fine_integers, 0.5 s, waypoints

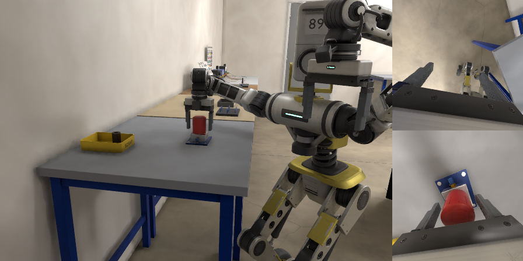R 318 -308 62, 0 0 -100, -61 79 0, 85. L 401 323 229, 0 0 -100, 0 -100 0, 110. Base. Camera 970 675 365, -52 -81 -26, -84 54 0
31816,-30817,6176,10065,-29736,-13,8456,40096,32268,22900,31406,-1,0,11000,0,0,0

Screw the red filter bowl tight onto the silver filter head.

31810,-30835,6173,24240,-20014,-38,8456,40096,32270,22897,31408,-1,1,11000,1,9,3
